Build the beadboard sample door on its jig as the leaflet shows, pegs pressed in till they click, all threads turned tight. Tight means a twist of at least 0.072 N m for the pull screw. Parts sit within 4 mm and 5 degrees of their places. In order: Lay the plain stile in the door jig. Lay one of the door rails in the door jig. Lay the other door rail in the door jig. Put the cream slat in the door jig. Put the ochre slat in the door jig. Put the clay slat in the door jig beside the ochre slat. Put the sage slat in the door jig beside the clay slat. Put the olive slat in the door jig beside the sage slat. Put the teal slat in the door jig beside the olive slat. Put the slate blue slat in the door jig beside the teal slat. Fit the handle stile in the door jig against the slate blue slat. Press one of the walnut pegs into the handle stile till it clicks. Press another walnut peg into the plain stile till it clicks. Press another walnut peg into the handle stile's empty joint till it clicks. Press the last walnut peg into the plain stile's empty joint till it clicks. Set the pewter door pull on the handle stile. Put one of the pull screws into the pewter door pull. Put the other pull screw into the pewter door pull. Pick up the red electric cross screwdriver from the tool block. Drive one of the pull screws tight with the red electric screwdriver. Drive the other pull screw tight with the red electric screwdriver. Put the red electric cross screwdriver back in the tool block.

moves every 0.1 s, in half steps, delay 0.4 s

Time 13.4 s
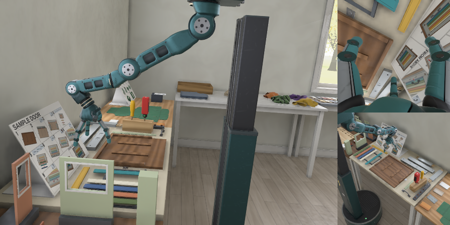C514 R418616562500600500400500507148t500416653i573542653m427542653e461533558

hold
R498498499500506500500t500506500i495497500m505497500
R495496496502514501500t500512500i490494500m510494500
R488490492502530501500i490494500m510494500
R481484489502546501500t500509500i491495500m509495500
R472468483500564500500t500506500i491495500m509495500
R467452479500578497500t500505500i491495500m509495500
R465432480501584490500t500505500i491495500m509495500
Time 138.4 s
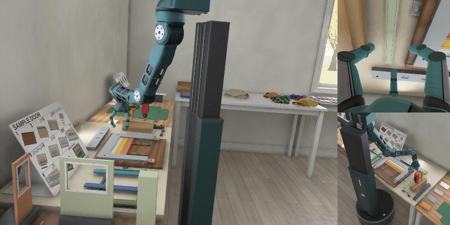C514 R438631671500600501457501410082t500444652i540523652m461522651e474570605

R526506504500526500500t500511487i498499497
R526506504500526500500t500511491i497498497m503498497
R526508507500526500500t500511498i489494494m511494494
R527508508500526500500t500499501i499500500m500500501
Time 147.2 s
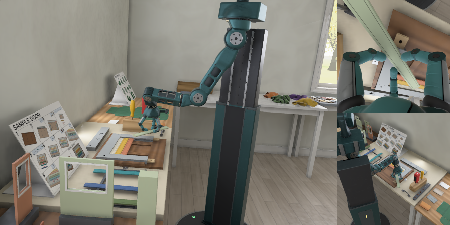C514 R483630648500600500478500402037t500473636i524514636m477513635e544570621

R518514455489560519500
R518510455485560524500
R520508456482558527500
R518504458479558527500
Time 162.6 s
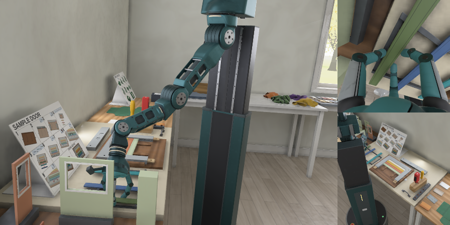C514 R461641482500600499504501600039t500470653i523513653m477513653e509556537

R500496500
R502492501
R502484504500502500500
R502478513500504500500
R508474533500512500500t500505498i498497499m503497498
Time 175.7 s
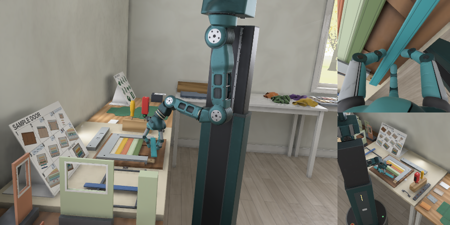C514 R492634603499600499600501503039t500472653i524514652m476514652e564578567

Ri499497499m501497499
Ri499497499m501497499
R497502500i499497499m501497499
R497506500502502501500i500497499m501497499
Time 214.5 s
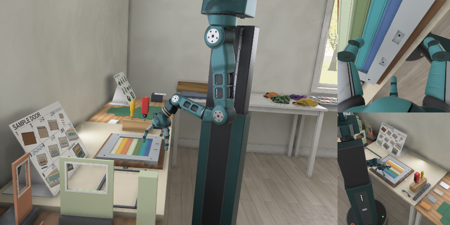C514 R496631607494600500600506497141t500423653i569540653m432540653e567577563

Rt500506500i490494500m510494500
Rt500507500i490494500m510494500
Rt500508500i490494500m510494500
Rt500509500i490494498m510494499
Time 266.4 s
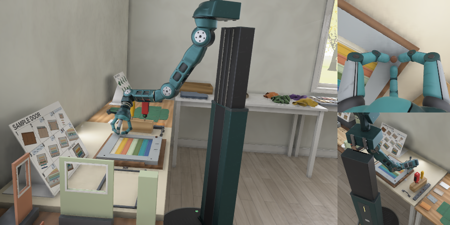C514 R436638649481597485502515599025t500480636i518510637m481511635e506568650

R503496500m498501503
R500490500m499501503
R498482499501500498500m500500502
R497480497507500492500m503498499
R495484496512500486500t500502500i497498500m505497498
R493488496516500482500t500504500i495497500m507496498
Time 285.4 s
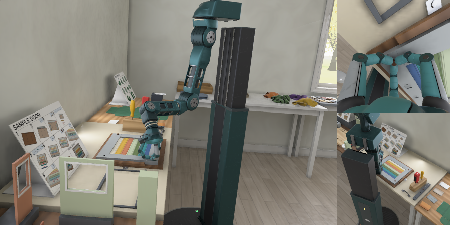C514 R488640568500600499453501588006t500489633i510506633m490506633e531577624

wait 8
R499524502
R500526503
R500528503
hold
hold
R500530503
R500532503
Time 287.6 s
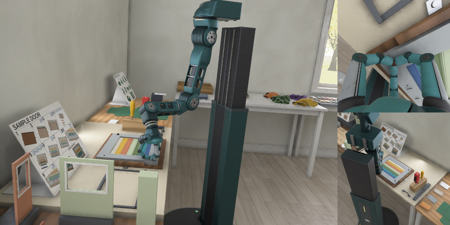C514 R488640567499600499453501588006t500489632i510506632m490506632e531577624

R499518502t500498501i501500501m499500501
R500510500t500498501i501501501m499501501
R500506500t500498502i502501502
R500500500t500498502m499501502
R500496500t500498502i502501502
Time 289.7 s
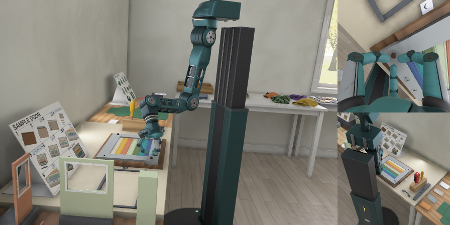C514 R488633568500600500453500588021t500481636i516509636m484510636e531577624

Rt500504500i496498500m504498500
Rt500504500i496498500m504498500
Rt500504500i496498500m504498500
Rt500504500i496497500m504498500
Rt500504500i496497500m504498500
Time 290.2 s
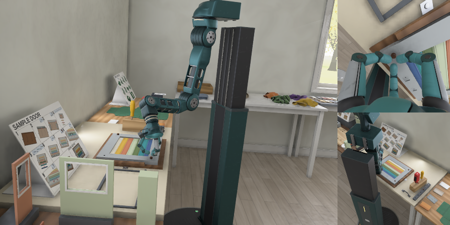C514 R488633568500600500453500588012t500486636i513507636m487507636e531577624

Rt500505500i496497500m504498500
Ri496498500m504497500
Rt500502498i496498497m503498497
Rt500503497i495497496m504497496
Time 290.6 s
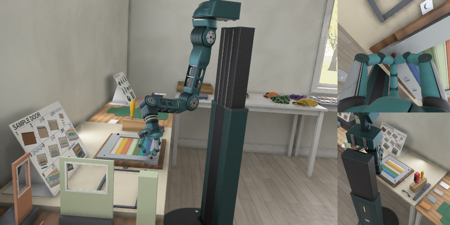C514 R488633568500600500453500588002t500491636i508505637m491505636e531577624

Rt500504497m505497496
Rm505497497
hold
R500502500
R500508500
R501514498
R501516498
R500518500
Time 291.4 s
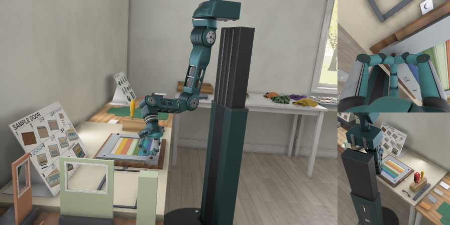C514 R488633568500600500453500588000t500493637i507504637m493504637e531577624

R499518502
R500516500t500503498m504498497
R500520500t500509494i488493490m512493491
R500518500t500515488i480489481m519489482
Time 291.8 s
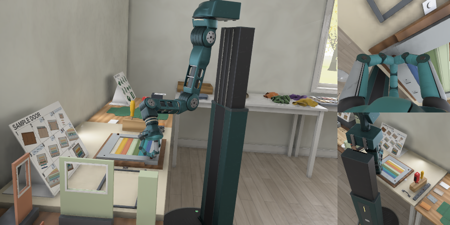C514 R488636568501600500453500588000t500493637i507504637m493504637e531577624

R500516500t500518486i477487477m523487478
hold
hold
R502510501
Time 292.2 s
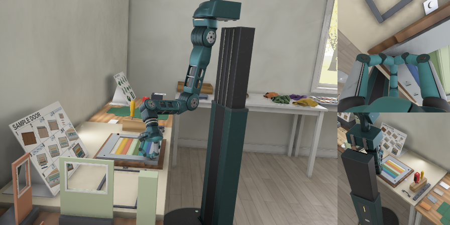C514 R488637568500600499453500588000t500493635i506504636m494504635e531577624

R502504501
R502496510500502500500
R503486521500506500500i477487477
R503480545501512498500m522487477
R503480569501518498500
R507490599500526497500t500510490i484491484m515491485
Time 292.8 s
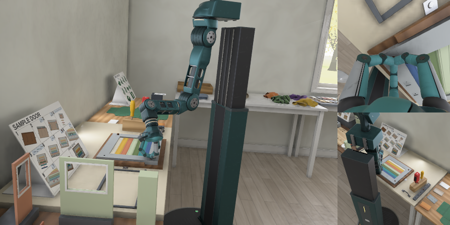C514 R488637568500600500453500588000t500494635i506503636m494503636e531577624

R508496616500532497500t500497498i499499495m501499495
R510500625501534498500t500487502i510506500m490506500
R510502628503534500500t500486502i511506501m489506501
R510502628503536500500t500489502
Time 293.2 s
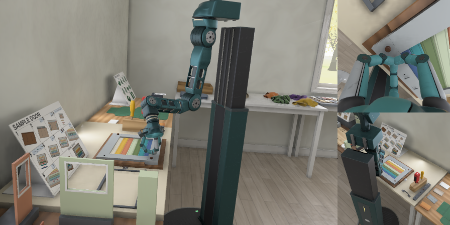C514 R489634576501600500460500592000t500494636i506503636m494503636e536578629

R510502631503536500500t500496500i505503501
R511502630504536501500
R514502629504536501500
R514502629504538501500
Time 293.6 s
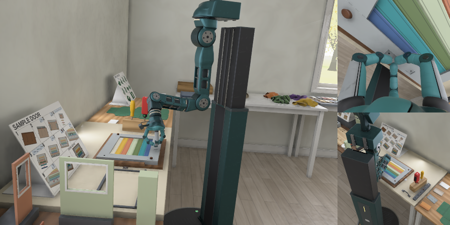C514 R491633601502600499483502598013t500484637i512507636m488507635e550579636

R516502631505538504500
R516502631506538505500
R517502632505538507500
R517502632503538505500
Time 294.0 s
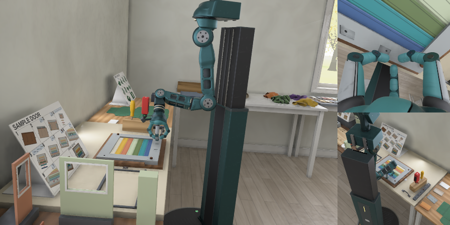C514 R494634628501600499509501600023t500480637i517510637m483510636e559578631

R516500634502538507500
R513498634500538506500
R512498632499536504500
R506496633496536505500
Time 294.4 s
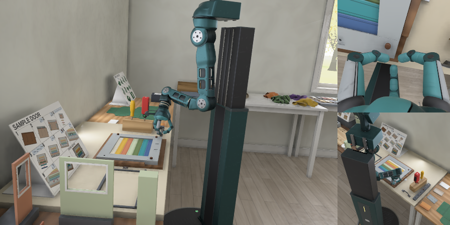C514 R498634654497600500536501593023t500480637i517510637m483510636e554578626

R496494632496534505500
R480494626495534503500
R464494617494534500500
R441496600495532496500
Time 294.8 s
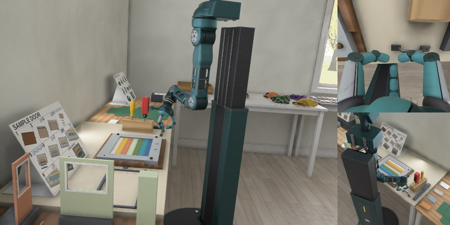C514 R501634681493600500559504581023t500480637i517510637m483510636e544579636

R418500582497530495500
R396504558499528492500
R386506539504526490500
R391510519505522491500
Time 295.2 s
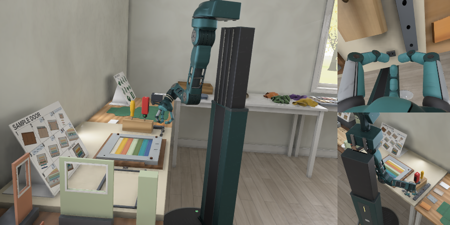C514 R498633707490599497577509563023t500480637i517510637m483510636e537576657

R407514503505518494500
R436516492504510495500
R461516487503506497500
R482514487
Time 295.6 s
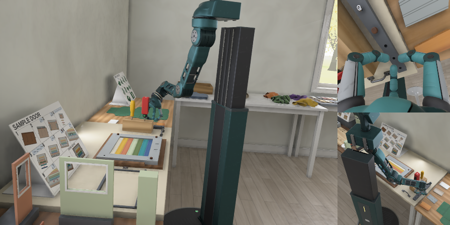C514 R479633721496600497589505546023t500480637i517510637m483510636e526568672

R494510489
R500506494
hold
hold
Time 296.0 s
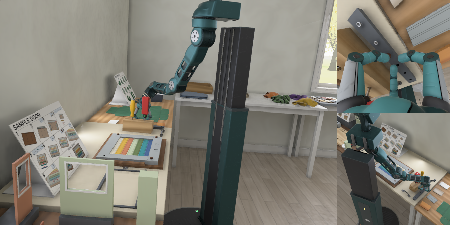C514 R464636721500600499593500538023t500480637i517510637m483510636e517564675

R500504497
R500510494
R500516494
R498518496
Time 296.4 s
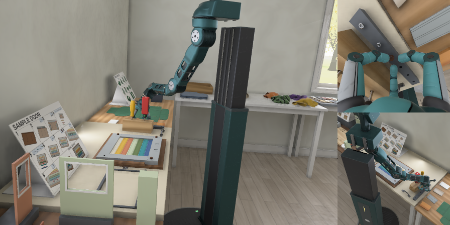C514 R464638719500600500593500537023t500480637i517510637m483510636e517564674

R497516497
R500514497
R500508497
R500504497
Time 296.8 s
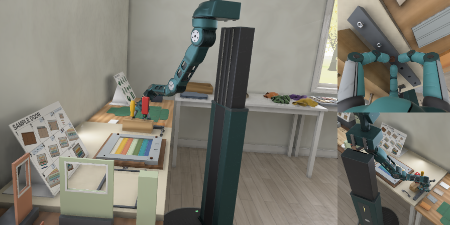C514 R464640719500600500593500537023t500480637i517510637m483510636e517564674

R501504496t500503500i498499500m502499500
Rt500505500i496498500m504498500
hold
Rt500504500i496498500m504498500
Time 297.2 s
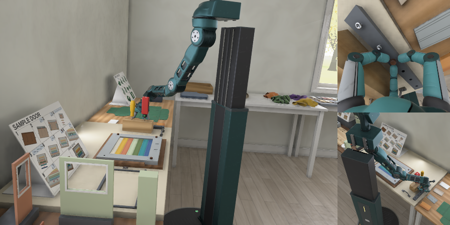C514 R463642718500600500593500537022t500480636i517510636m483510636e516564674

Rt500504500i496498500m504498500
Ri496498500m504498500
Rt500499500i499500500m501500500
Rt500500499i497499498m502499498
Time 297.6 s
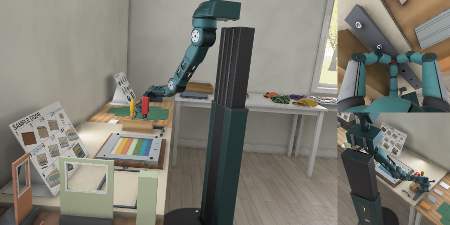C514 R463642718500600500593500537014t500485636i514508636m486508636e516564674

Rt500503497i495497496m505497496
Rt500504497i494497496m506497496
hold
hold
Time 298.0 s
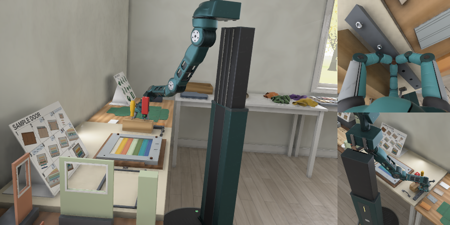C514 R463642718500600500593500537011t500486636i512507636m488507636e516564674

R500498500
R500492500
R500482503
R500474506
R494468510
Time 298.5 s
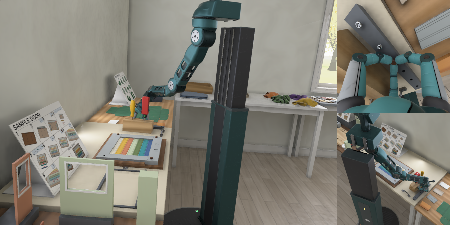C514 R463643718500600500593500537009t500487635i511507635m489506635e516564674

R484464515502498501500
R460458515502496501500
R436458513503494503500
R407456506503490503500
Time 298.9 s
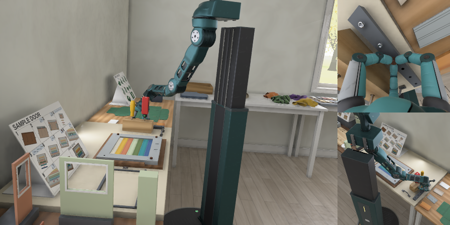C514 R463640718500600500593500537009t500487635i511507635m489506635e517565673

R389456496505486504500
R384456481506484505500
R390462462506482505500
R406470434504478501500
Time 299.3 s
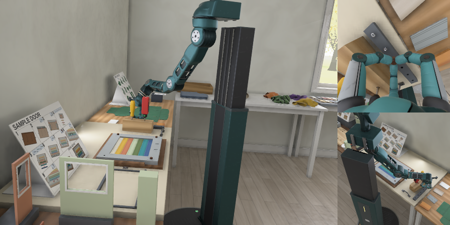C514 R456631721499600501592501540009t500487635i511507635m489506635e512561677

R426478411503474500500
R452490391500474497500
R472498377497474497500
R490504369497474497500
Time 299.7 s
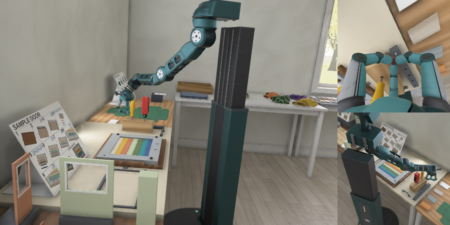C514 R433623718496600504587501550009t500487635i511507635m489506635e496548681

R500508367497474497500
R505512366498474496500
R508512366497474497500
R512512367497474497500
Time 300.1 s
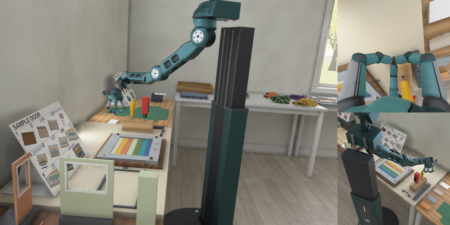C514 R421620697497600504576500565009t500487635i511507635m489506635e490549671

R515514367497474497500
R515514367497476497500
R515514367498476499500
R515514367497476500500
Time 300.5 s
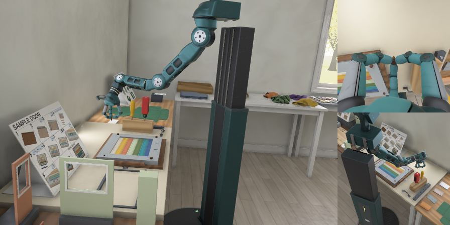C514 R421622669499600503563499578009t500487635i511507635m489506635e494559656

R517516368497476500500
R517514368498476499500
R518514367498476499500
R517514368498476499500
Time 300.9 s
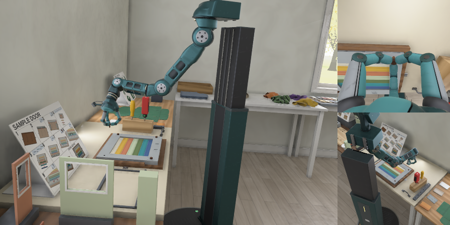C514 R424625642500600501548499588009t500487635i511507635m489506635e497564644

R517516368499476502500
R518514370499476502500
R517514371497476500500
R515512383498478499500t500503499i495496497m504496497
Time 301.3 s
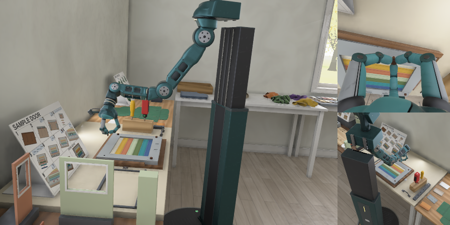C514 R427628614500600501532499595009t500487635i511507635m489506635e498565633

R513510400500482500500i495496497m504496497
R511506427499486502500i496496497m504496497
R507504453497492500500t500503498i496496496m504496496
R503502479i496496496m504496496
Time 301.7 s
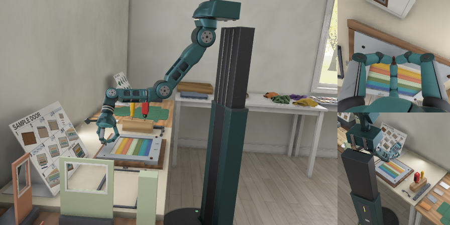C514 R430631587500600501514499599009t500487635i511507635m489506635e496562621

R501500496500498500500i496496496m504496496
Ri496496497m504496497
Ri496496497m504496497
Ri496496497m504496497
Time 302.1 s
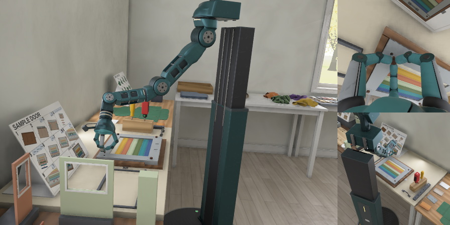C514 R432633570500600501504499600009t500487636i511506635m489506635e491557612

R500504500497500500500i496496497m504496497
R499508502i496496497m504496497
R499512502i496496497m504496497
R497512500499500502500i496496497m504496497
